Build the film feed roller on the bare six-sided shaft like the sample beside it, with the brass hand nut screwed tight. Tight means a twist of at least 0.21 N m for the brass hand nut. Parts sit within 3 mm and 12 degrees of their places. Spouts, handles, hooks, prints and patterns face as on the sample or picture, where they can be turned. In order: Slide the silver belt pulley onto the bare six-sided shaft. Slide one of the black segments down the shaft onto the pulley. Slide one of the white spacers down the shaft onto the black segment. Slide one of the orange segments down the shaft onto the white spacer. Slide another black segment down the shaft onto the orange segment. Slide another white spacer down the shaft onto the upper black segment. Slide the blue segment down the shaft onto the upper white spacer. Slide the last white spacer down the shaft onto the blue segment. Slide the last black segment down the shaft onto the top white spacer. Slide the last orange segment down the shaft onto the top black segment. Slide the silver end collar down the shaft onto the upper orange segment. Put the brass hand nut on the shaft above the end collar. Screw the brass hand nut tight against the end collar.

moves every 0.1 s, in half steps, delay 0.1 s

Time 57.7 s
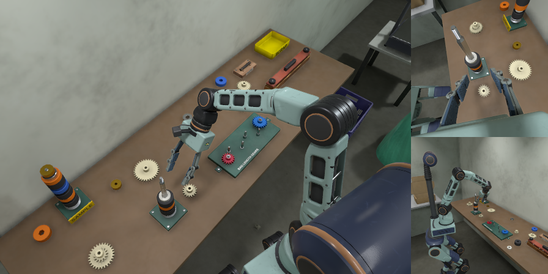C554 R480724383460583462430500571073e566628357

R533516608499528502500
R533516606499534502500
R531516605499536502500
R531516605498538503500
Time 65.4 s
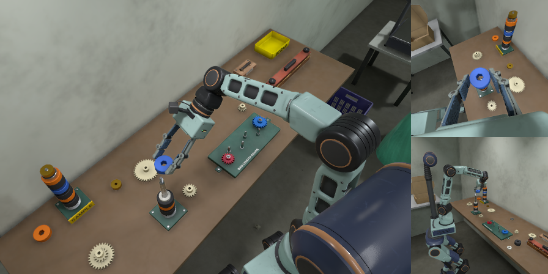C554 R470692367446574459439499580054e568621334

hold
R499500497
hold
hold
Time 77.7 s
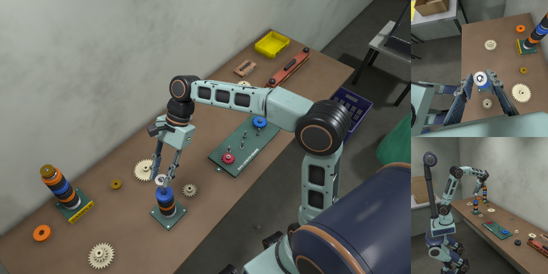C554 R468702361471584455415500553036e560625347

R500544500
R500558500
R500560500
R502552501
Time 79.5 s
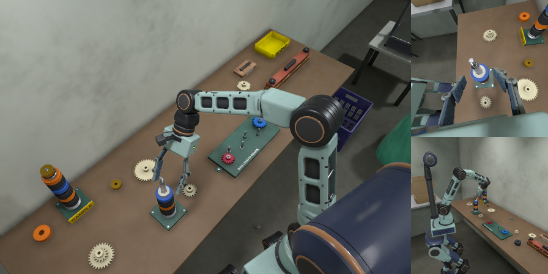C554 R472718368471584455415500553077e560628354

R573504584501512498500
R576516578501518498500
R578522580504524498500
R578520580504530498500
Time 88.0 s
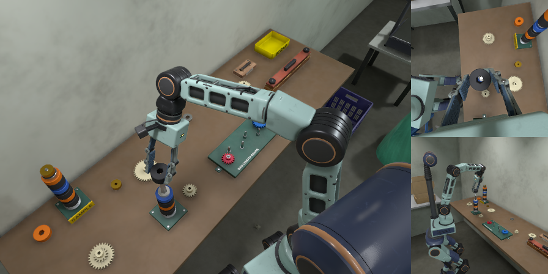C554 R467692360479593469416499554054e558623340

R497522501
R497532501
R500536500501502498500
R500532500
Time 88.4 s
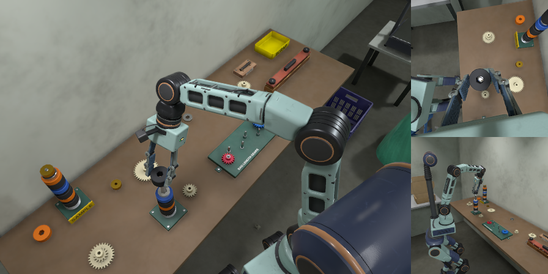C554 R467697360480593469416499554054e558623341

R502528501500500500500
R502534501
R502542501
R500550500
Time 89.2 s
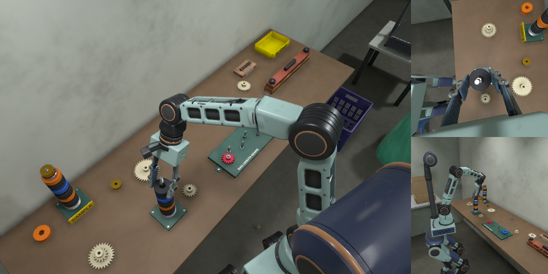C554 R467715361480593469416500554054e556625345

hold
hold
hold
hold
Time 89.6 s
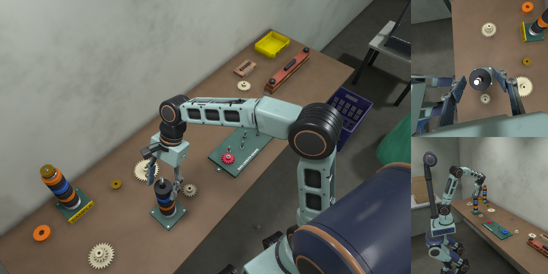C554 R467716361480593469416500554078e556625345

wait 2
R509496513
R518486528
R528466546
R532444554500502500500
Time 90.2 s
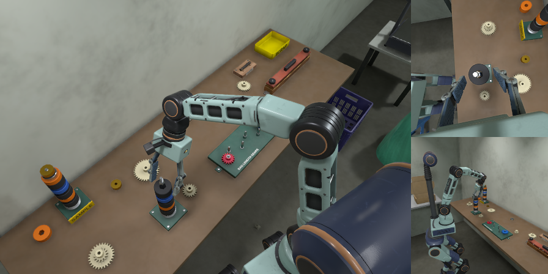C554 R469713365480593469416500554078e556625345

R526422542499506502500
R511410521497510501500
R479418499497514501500
R449430484496520502500
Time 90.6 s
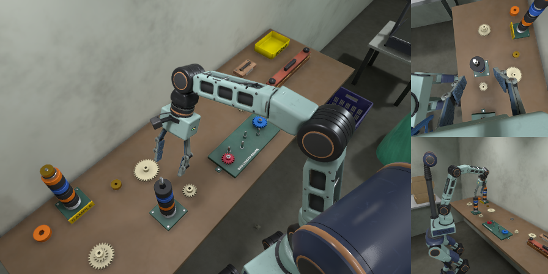C554 R473696372477592469419499559078e560623343

R420454473493526503500
R403470470492530505500
R397486468493532507500
R395492465495534508500
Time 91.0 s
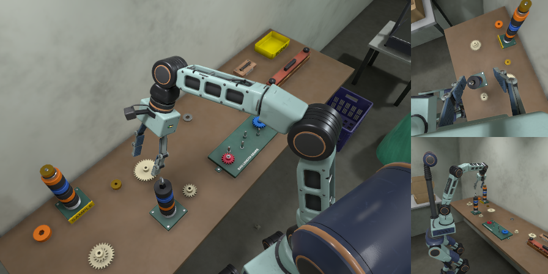C554 R456687366469590471432500574078e555625344

R395498465495534508500
R394502466495534508500
R395510467496534510500
R394518466496534510500
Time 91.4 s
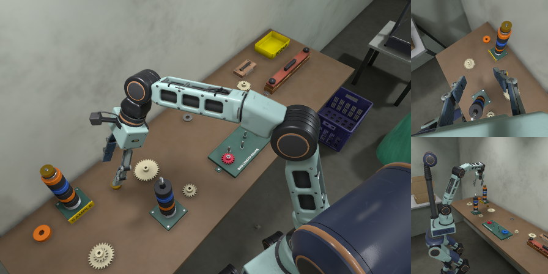C554 R430687358456587478456500590078e544628346

R397526468498534511500
R400536470498534511500
R408548470498534511500
R411558472500534512500
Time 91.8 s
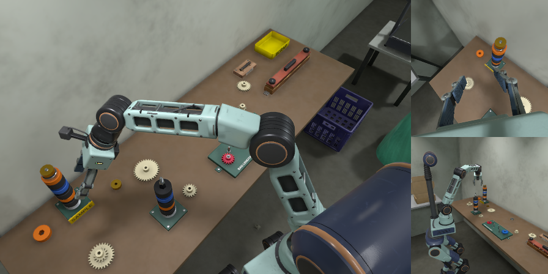C554 R411693352447584487477501597078e535632344

R417568474500534512500
R423576475500534512500
R431584478501534510500
R436586478503534511500
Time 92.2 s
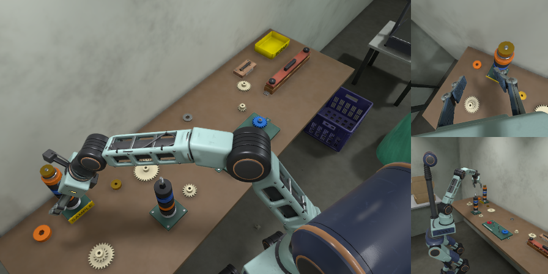C554 R393708347439580501502501600078e523637339

R436588481503534511500
R436588481504532509500
R437588479505528508500
R440586479505524508500
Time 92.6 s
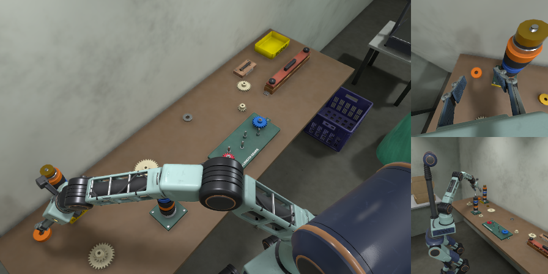C554 R379727342437576517526501596078e508646326

R442586483503518507500
R449584484502512504500
R468566491
R486544496
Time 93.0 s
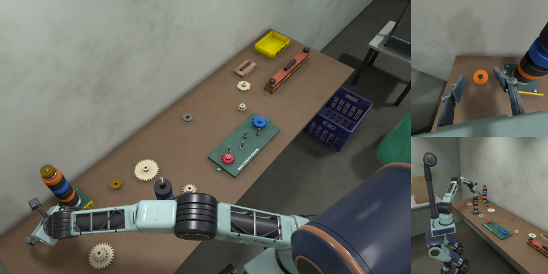C554 R367744339437573525538500593078e495663315

R496522502501500503500
hold
hold
hold
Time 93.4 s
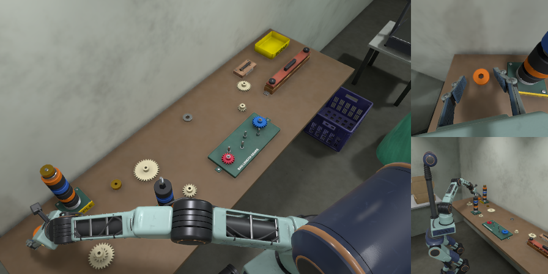C554 R366748339436573526538501593078e492668313

R494512501
R488528504
R481548507
R479558511500500500466
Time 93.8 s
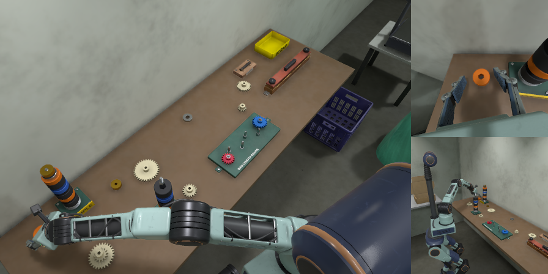C554 R364752339436573526538501593078e491671314

R486544508
R493522503
hold
hold
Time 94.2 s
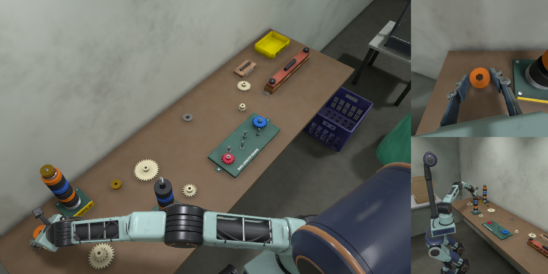C554 R361760340436573526538501592055e488679315

hold
hold
hold
R500498500
R500486500
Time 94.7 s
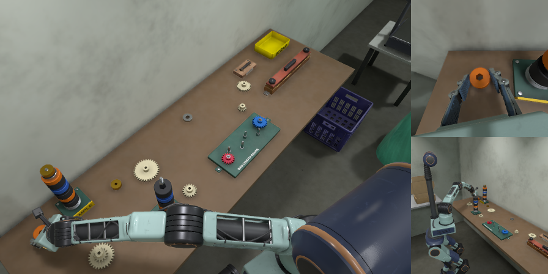C554 R361760340436573526538501593054e488679315

R504466500
R520438506500498500500
R539420510500496500500
R557416515500488500500
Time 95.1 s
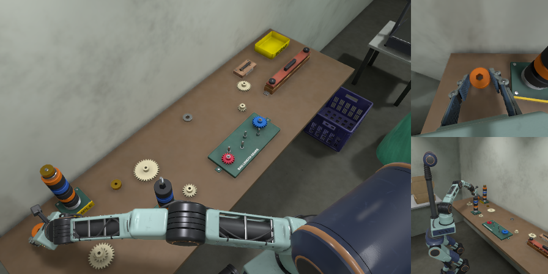C554 R363753341436573525537501593054e490673315

R570422516499480497500
R575430516499472497500
R571432514498466499500
R570432513498464499500
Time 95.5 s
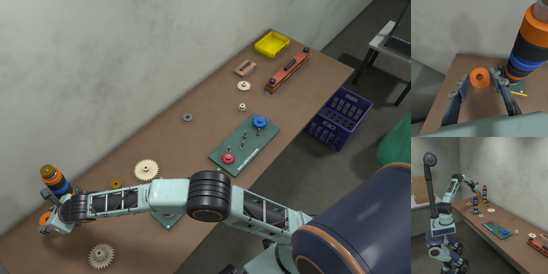C554 R377736344433573516524500597054e504651324

R569432515499462497500
R567432514498462499500
R567432514498462499500
R569430515500460500500
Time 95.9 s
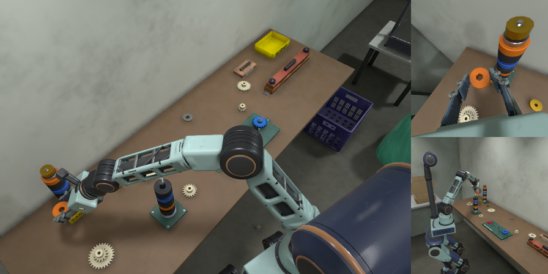C554 R393722347432573498497500600054e522640345

R569432515499460502500
R573434515497462501500e575502573
R575436516497462501500
R578440518499460502500
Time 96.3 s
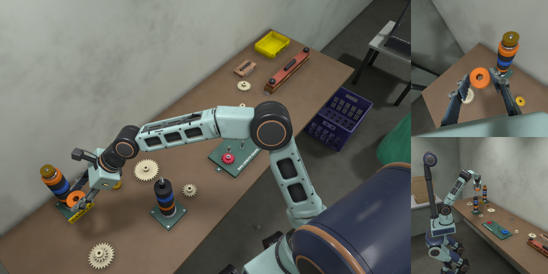C554 R408708349435573479469500595054e539638361

R581446518499460502500
R584456517498462499500
R587462519498462499500
R590468521497462501500
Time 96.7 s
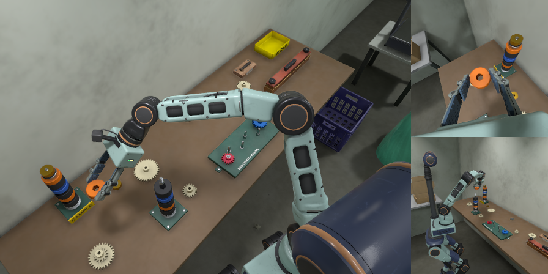C554 R426697353444573462444499583054e552639370

R595472522497462501500
R599480522500464500500
R604488523500468500500
R606496524498474499500
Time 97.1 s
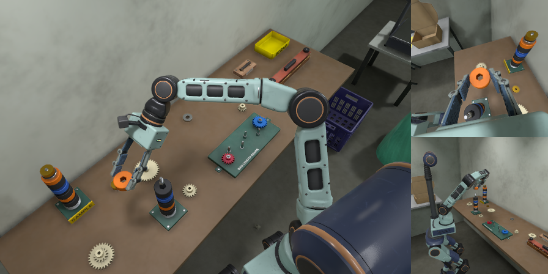C554 R446692357456574449424499565054e563641376

R597500523497482501500
R572502517
R547502511498496499500
R522502507
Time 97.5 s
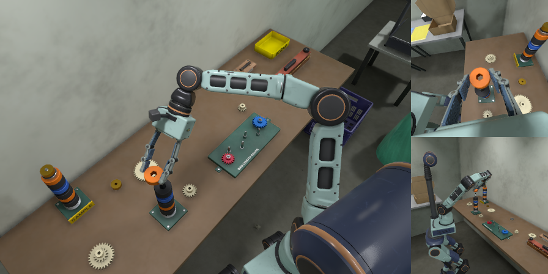C554 R466692361462573443416499554054e576642378

hold
hold
R500498500
R500500500
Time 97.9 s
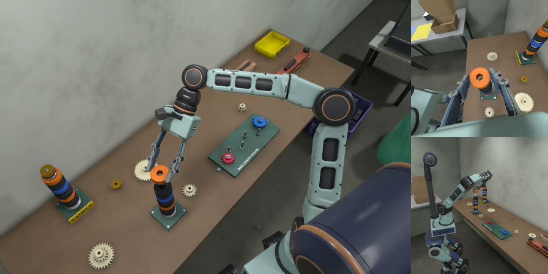C554 R468693362464573443415500553054e578642378

R499508502500502500500
R499518502
R499526502501502498500
R499530502
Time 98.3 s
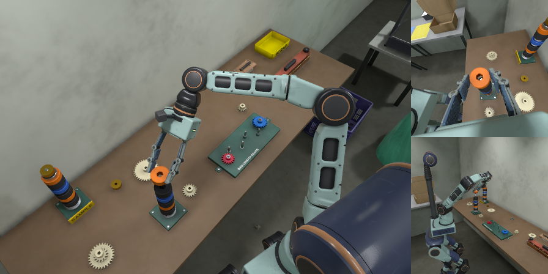C554 R468696362463573443416500554054e578642378

R500530500
R502528501
R502526501
R500524500
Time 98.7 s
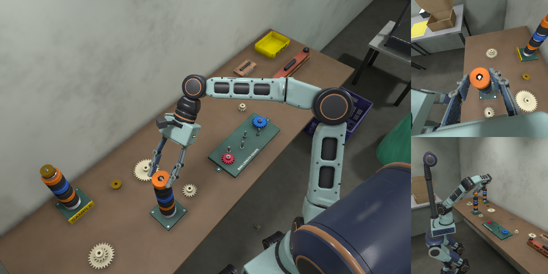C554 R468702362463574443416500554054e578644379

R500526500
R500528500
R500524500
R500518500500500500523
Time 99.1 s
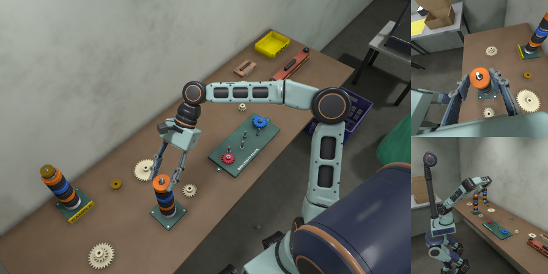C554 R468708363463574443416500554054e578645381

hold
hold
R500500500
hold
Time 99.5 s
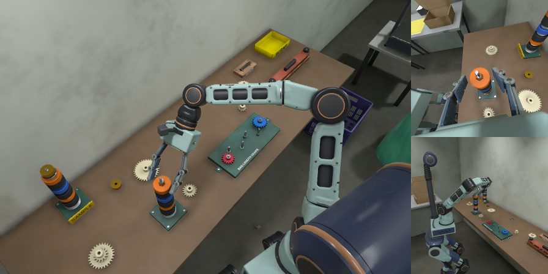C554 R468710363463574443416500554077e578646382

hold
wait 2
R507494511
R517488530
R526484556
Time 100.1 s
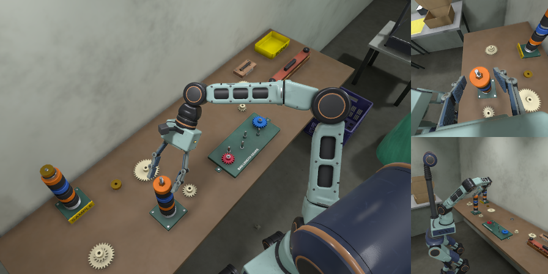C554 R469709364463574444416500554078e579646382

R528488579500502500500
R514506594500508500500
R497526599501514498488e490534531
R482538600504518498500
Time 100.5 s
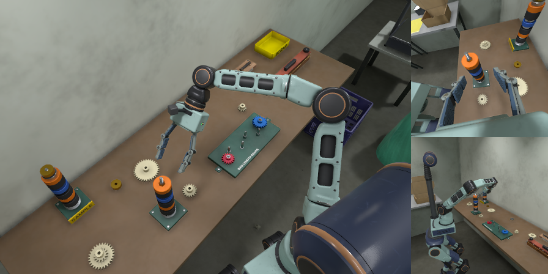C554 R473708382461574445419500558078e581649384

R478542599505524496500
R476542598505528496500
R479544598505528496500
R486544602505530496500
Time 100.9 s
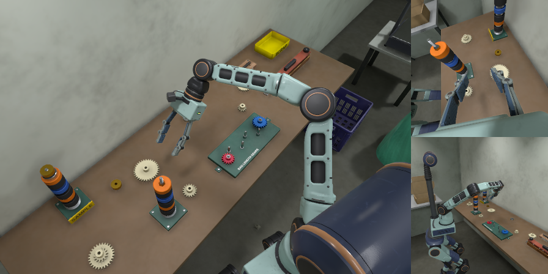C554 R469717404454576455430501571066e576656390

R494542600505530496500
R502542603508530495500
R508542600505528496500
R519540602505528496500
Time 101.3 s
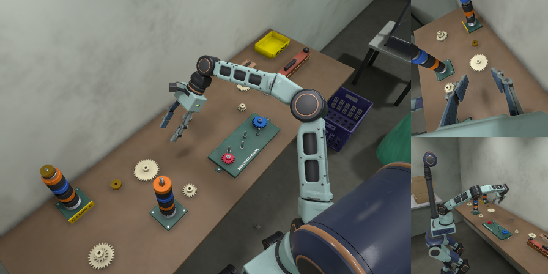C554 R468726426448579467447500585066e572661394

R526540601503528495500
R532536596503528495500
R539536596504530493500
R544536596503528495500
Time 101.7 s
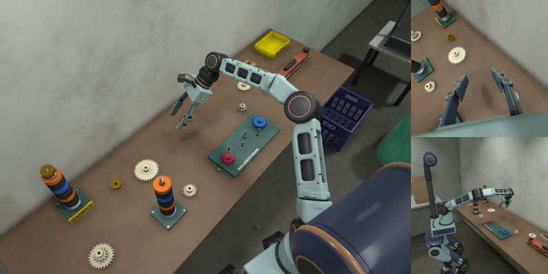C554 R474735448446582480466500594066e571668397

R541536592503524495500
R541540589502520497500
R538540576502514497500
R526540552
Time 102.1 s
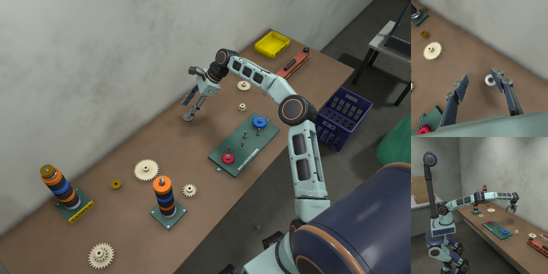C554 R485744470446584490483500599066e568678402

R510534525
R502520508
hold
hold
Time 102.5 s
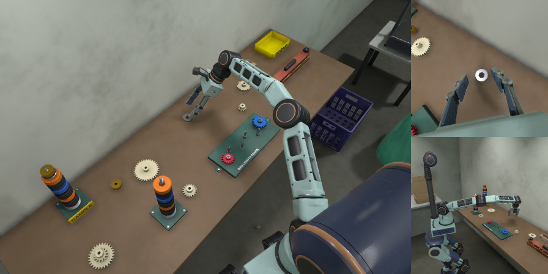C554 R486749473446584491483500599066e567682403

R494512501
R490526501
R482548498
R479556499502502501466e497528508
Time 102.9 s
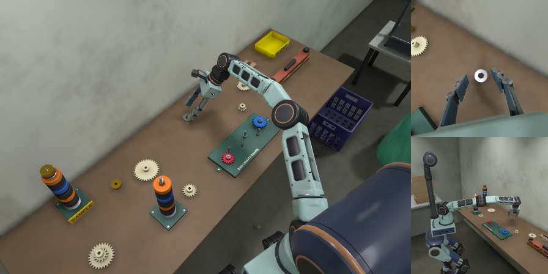C554 R485752473446584491484500599066e566684404

R484544499e497522508
R494518498500500500500e498512503
R498504499
hold
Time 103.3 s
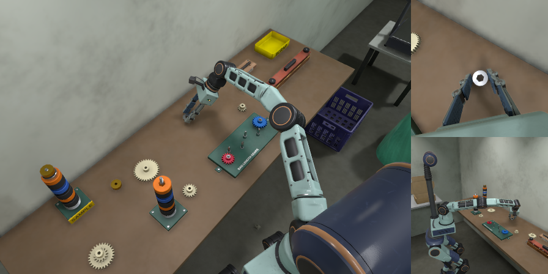C554 R482760473446584492484499599043e565689405

hold
hold
hold
R498500499
R498486499
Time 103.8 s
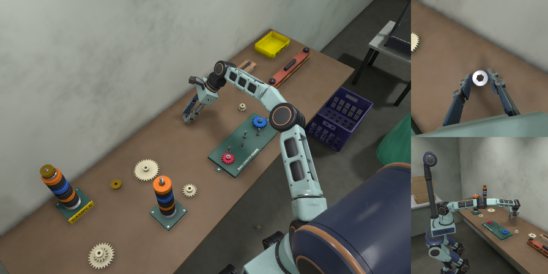C554 R482760473446584492484499599043e565689405

R496466495
R484442476500498500500
R474426455500494500500
R463426434500488500500
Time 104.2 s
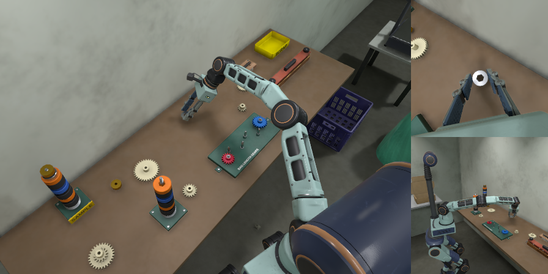C554 R480751469446584491483499599043e565684404

R457436421500482500500
R453444416500474500500
R453442416499468502500
R456442416497464501500
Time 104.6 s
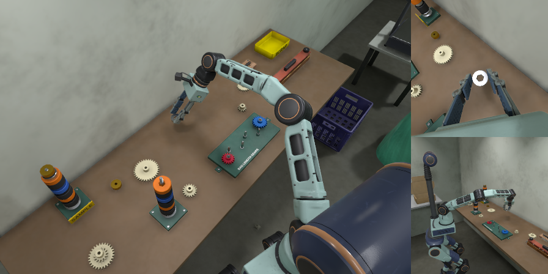C554 R470737452449584484467499595043e565672399

R462442414498464499500
R465440412500464500500
R475440409499464502500
R485440408497464501500
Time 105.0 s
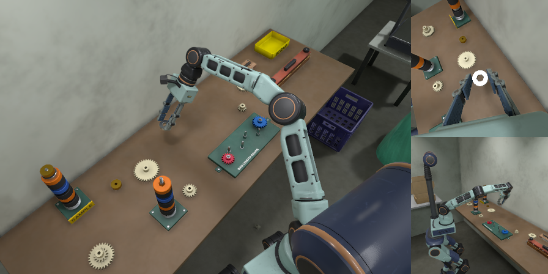C554 R462725433455584470443499582043e559666396

R492440408498464499500e491478485
R498440406500464500500
R506440407499464502500
R515440405497464501500
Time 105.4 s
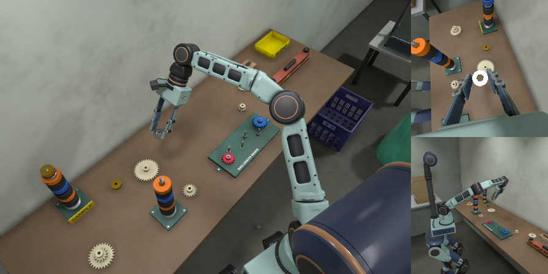C554 R461712413465584459423499564043e557660392

R521444410498464499500
R524442409498464499500
R525444407500464500500
R521448402499466502500
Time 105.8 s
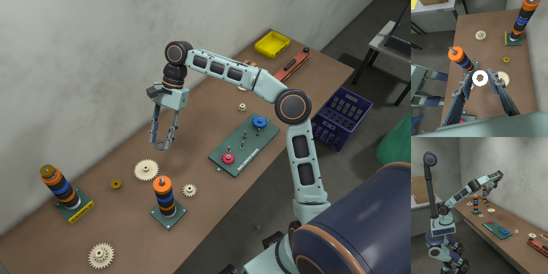C554 R465699392477584451409499541043e558653386

R518456400497472501500
R511474400498480499500
R501490404498488499500
R496500427498494499500e507486485
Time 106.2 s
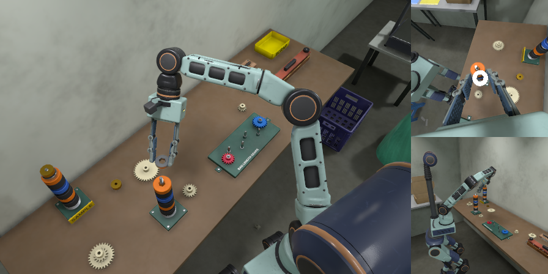C554 R468692370487584448403499523043e560645380

R497504453e506494494
R498504480
R499500494
hold
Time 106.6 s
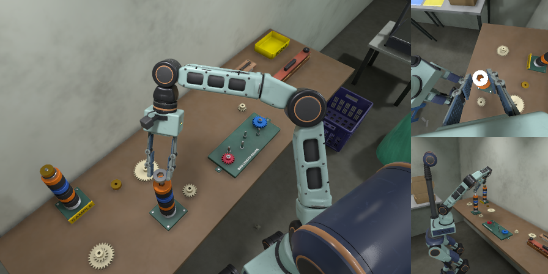C554 R468693361488584447402500522043e561643377

hold
R498510503
R498522503
R498530503
R499534502502500501500
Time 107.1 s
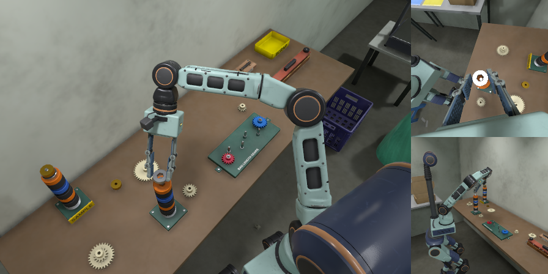C554 R467695362488584447402500522043e561643378

R502534501
R502528501
R500522500
R500518500500500500523
